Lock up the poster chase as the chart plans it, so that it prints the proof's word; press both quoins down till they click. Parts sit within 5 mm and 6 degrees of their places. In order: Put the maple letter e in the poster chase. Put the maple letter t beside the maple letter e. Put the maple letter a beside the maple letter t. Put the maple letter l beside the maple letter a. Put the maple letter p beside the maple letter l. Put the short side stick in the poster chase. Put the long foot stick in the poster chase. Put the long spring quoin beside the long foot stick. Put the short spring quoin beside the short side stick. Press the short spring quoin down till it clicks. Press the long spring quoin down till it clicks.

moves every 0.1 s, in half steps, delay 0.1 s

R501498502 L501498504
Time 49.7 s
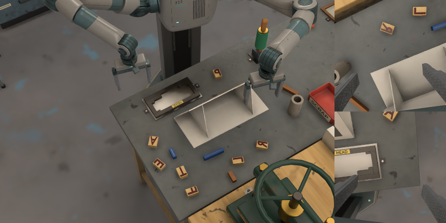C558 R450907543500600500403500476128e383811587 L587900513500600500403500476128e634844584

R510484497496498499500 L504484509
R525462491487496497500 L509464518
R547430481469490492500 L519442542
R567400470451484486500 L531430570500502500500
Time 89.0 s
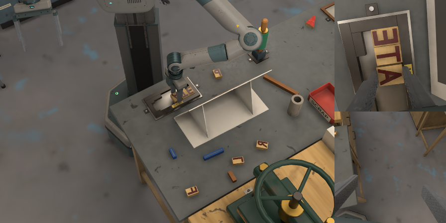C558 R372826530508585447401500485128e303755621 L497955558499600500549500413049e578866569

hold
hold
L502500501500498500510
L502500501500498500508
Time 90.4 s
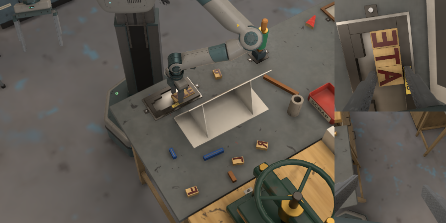C558 R372826530508585447401500485128e303754621 L497956557500600500550500413057e579865569

L499488502
L501474502
L504450499
L511430493
L528406480500492500500
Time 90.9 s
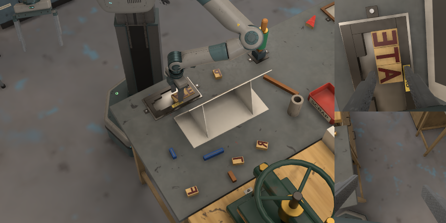C558 R372826530508585447401500485128e303754621 L497952557499600500550500413057e579864568

L547386465500482500513
L566376454500468500500e550410526
L575374447500458500500e552408534
L580376444500450500500e548414539
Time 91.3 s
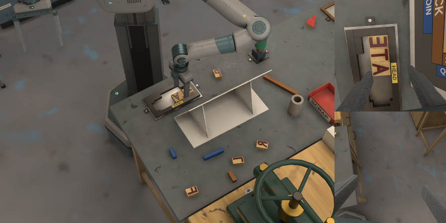C558 R372826530508585447401500485128e303754621 L504934552499600499558500418070e586852571

L582376441500448500500e545424544
L581378439500448500500e535432540
L583378437502448499500e530434536
L584382433502448499500
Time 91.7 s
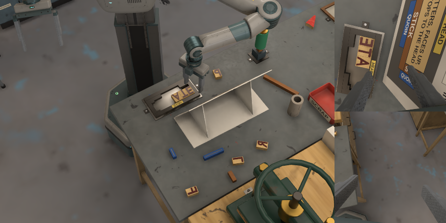C558 R372826530508585447401500485128e303754621 L519912542499600499580500440070e595837579

L585386428500448500500
L586400417499448498500
L587414405499448498500
L585436391499448498500
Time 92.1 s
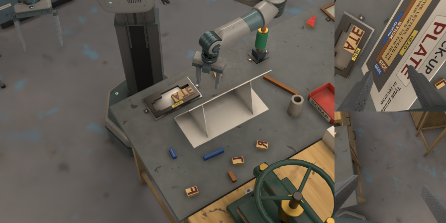C558 R372826530508585447401500485128e303754621 L533893529499600500595501468070e599828584

L582458379499448498500
L575484369499452498500
L569510362499458498500e457498431
L563536363499470498500e450506426
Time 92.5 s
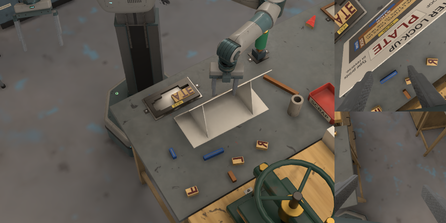C558 R372826530508585447401500485128e303754621 L548884508499600500600501498070e596826578

L556558367497484497500e442518422
L549582380497494497500
L542604394
L535626414
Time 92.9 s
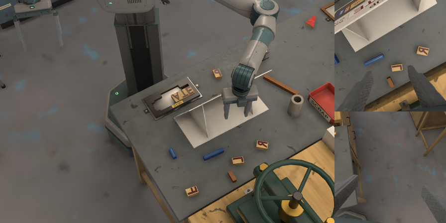C558 R372826530508585447401500485128e303755621 L558892485498600501599502512070e586828565

L526642435
L518652458
L510658475
L503656489
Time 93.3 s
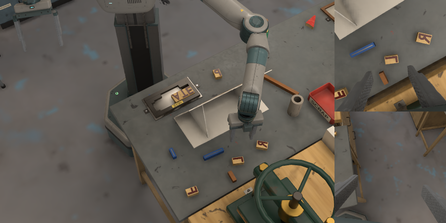C558 R372826530508585447401500485128e303755622 L564915472498600501599501513070e576838556

L499648498
L499624502
L499596502
L499556502
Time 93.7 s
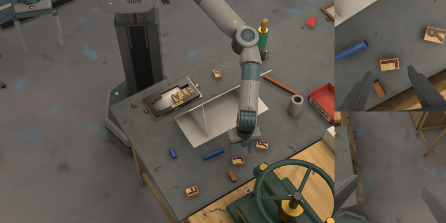C558 R372826530508585447401500485128e303755622 L564940470499600501599501512070e569851552

L499526502498500499500
hold
hold
hold
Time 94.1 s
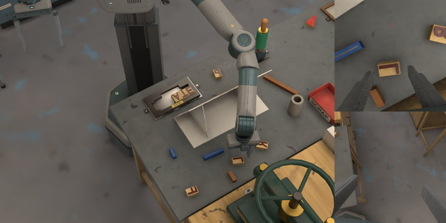C558 R372826530508585447401500485128e303755622 L564948470500600500599501512070e566855552

L498508501500500500496
L495518497
L493532498499500498500
L496538499
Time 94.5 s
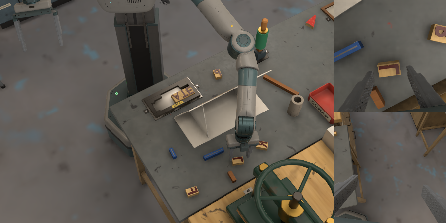C558 R372826531508585447401500485128e303755622 L564949470499600500599501512066e565855551

L499536502
L499528504
L501514504
hold
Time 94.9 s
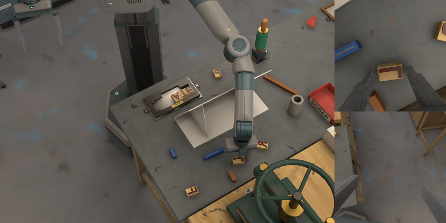C558 R372826530508585447401500485128e303755622 L563956469500600500599500512066e562859550

hold
L499498502
hold
L499498502500500500460
L501498502500500500460
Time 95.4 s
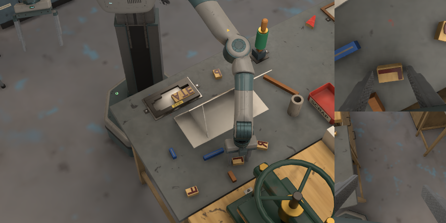C558 R372826530508585447401500485128e303755622 L564957469500600500599500512065e561859550

L499498502500500500460
L499496504500500500490
L499494504500500500490
L501486504500500500490
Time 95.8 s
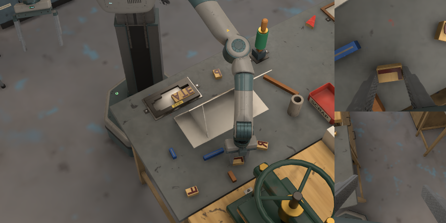C558 R372826530508585447401500485128e303755622 L563957469500600500599500512049e561859550

L501472502
L499448502
L495426503
L479414506501500502500
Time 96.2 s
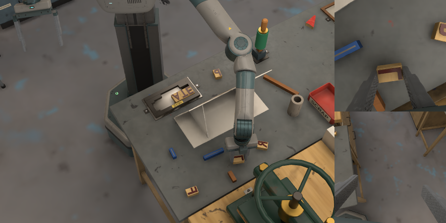C558 R372826530508585447401500485128e303755622 L564951469501600500599499512049e563857551

L455412510
L423410512
L396408515
L378408517
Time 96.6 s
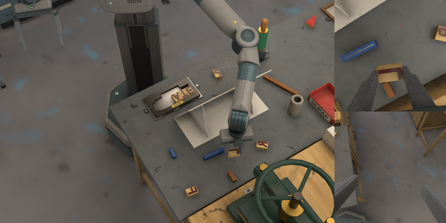C558 R372826531508585447401500485128e303755622 L555936470500600499599500512049e570850553

L373410519
L369414520e479462476
L367416521
L367416521501504502500
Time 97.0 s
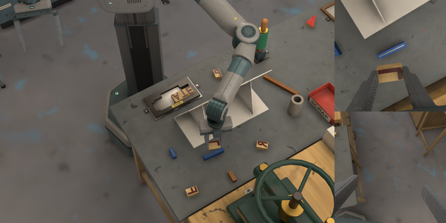C558 R372826530508585447401500485128e303754621 L533921473500600499599500512049e570843551

L367420522501510502500
L379428528500534500500
L393442534502560499500
L415458537502578499500
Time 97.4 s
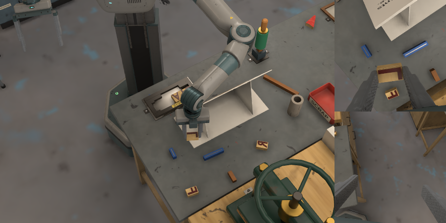C558 R372826530508585447401500485128e303754621 L511908477500600499600500500049e564838545

L432472539501586502500
L445484541501588502500
L452492546500590500500
L457498550500590500500
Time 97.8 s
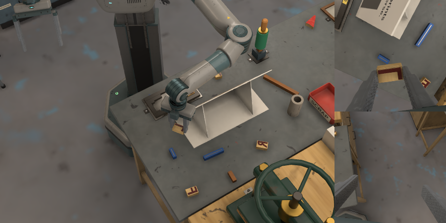C558 R372826530508585447401500485128e303754621 L498903483500600499587500451049e560835543

L463504555500590500500
L470510558502588499500
L476514560502588499500
L481518561502588499500
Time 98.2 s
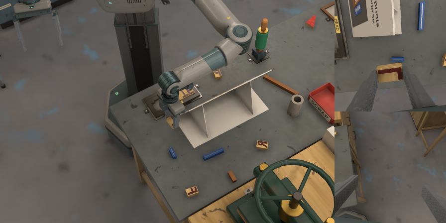C558 R372826530508585447401500485128e303754621 L492905492500600499549499413049e561835543

L485524562501590502500e513506509
L491528560501590502500
L495530559500590500500
L497530561502588499500
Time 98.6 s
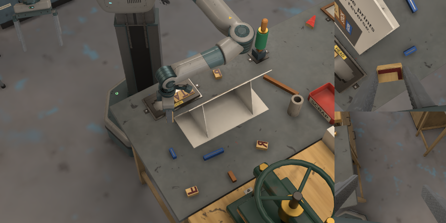C558 R372826530508585447401500485128e303754621 L489909502500600499496499400049e563836545

L499532560502588499500
L501530558500588500500
L501532558500590500500
L501532558500590500500
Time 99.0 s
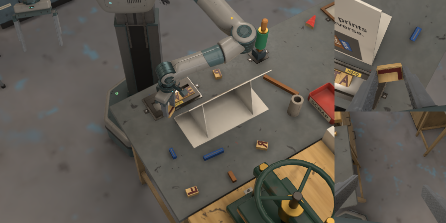C558 R372826530508585447401500485128e303754621 L489915512500600499445499416049e566839547

L501532560502590499500e511508510
L501532558500588500500e508506508
L501532558500588500500e508506508
L501534558500590500500e508510508
